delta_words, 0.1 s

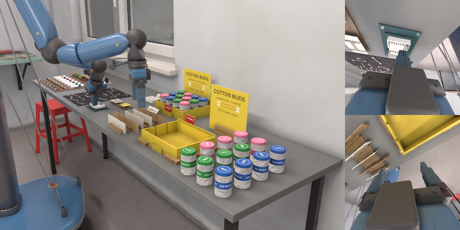R -128 349 1194, 0 100 0, 28 0 -96, 94. L -398 481 1617, -25 91 34, -81 0 -59, 1. Base. Camera 511, 0 32 95, 100 1 0

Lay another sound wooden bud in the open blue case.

R right 0 L down 3 tipaway 0 close 1 B500500500
